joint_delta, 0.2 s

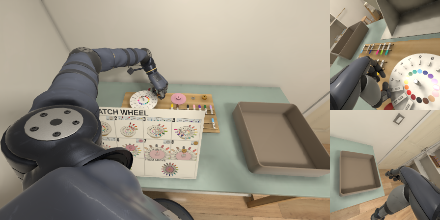R joints 103 52 -70 122 78 -98 67, 475 -183 417, 0 0 -100, 100 0 0, 96, tips 15 -12 123, 21 106 124, 4 106 125, -13 107 122, -28 104 102. L joints 69 62 -93 56 131 -78 -112, 491 456 63, 0 0 -100, 7 100 0, 3, tips 17 -34 106, 18 -61 108, 6 -43 74, -10 -40 65, -22 -39 59. Torso joints 720. Base. Head 43 51. Camera 106 51 645, 46 42 -78, 68 -74 0

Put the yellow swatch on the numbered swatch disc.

R499501500500499501500500 L498559472660517716713501t500500500i500500500m500500500r500500500l500500499 B500500500 E500500
